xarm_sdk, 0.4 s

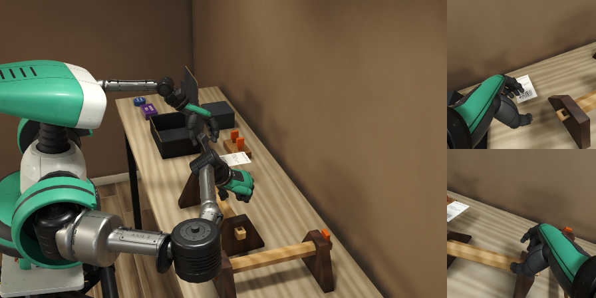R 508 16 169, 1 37 -93, 100 -3 0, 34, tips 16 13 125, 15 80 125, 6 44 75, -10 40 66, -21 39 60. L 514 354 163, 1 -38 -92, -100 -5 1, 52, tips 15 -13 124, 21 -80 125, 4 -80 125, -12 -81 121, -27 -83 109. Base. Camera 122 -1108 1022, 26 82 -51, 95 -30 0
right.set_servo_cartesian([508.4, 15.5, 169.1, -180.0, -21.9, 88.5])
right.set_gripper_position(300)
right.move_thumb(15.6, 13.0, 124.9)
right.move_index(14.8, 80.2, 125.4)
right.move_middle(6.0, 43.6, 74.7)
right.move_ring(-9.9, 39.9, 66.2)
right.move_little(-21.0, 38.7, 59.6)
left.set_servo_cartesian([513.9, 353.9, 163.3, 179.4, -22.5, -86.8])
left.set_gripper_position(463)
left.move_thumb(15.3, -12.9, 124.3)
left.move_index(21.4, -80.3, 125.3)
left.move_middle(4.4, -80.2, 124.9)
left.move_ring(-12.5, -80.8, 121.2)
left.move_little(-26.9, -82.6, 109.2)
base.move(0.0, 0.0, 0.0)

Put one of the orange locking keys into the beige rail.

right.set_servo_cartesian([508.5, 14.4, 169.0, -179.9, -21.9, 88.5])
right.set_gripper_position(302)
right.move_thumb(15.4, 13.1, 124.9)
right.move_index(14.8, 80.7, 125.6)
right.move_middle(6.0, 43.6, 74.5)
right.move_ring(-10.0, 40.5, 65.8)
right.move_little(-20.7, 38.6, 59.6)
left.set_servo_cartesian([514.0, 352.8, 163.7, 179.4, -22.4, -86.8])
left.set_gripper_position(485)
left.move_thumb(15.3, -5.9, 125.3)
left.move_index(19.4, -89.3, 126.4)
left.move_middle(4.4, -65.2, 117.9)
left.move_ring(-12.5, -71.8, 119.2)
left.move_little(-26.9, -79.6, 109.2)
base.move(0.0, -0.2, 0.0)
